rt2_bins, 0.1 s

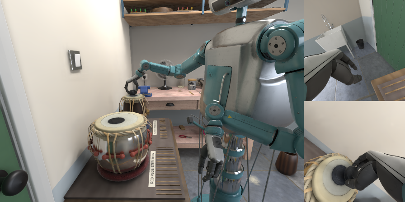R 517 -465 295, 0 0 -100, 98 -21 0, 41, tips 15 17 124, 21 74 125, 4 73 125. L 270 239 139, 34 0 -94, 0 -100 0, 11, tips 15 -29 125, 15 -65 126, 6 -44 74. Base. Camera 482 638 526, -10 -96 -27, -99 11 -3

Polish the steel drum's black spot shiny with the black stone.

0 128 141 128 128 128 128 185 128 128 128 128 128 128 128 128 128 128 128 128 128 128 128 228 128 128 128 128 128 128 128 128 128 128 128 128
